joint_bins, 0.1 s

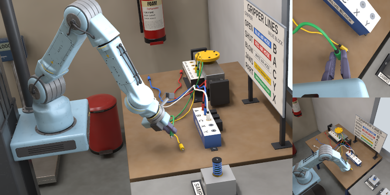R joints 45 38 10 122 -84 -26 -171, 504 -226 75, 54 18 -82, 71 -62 34, 13. Torso joints 510. Camera 370 -1591 870, 4 90 -43, 99 -9 -11

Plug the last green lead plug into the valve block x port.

126 129 125 128 145 117 127 1 128
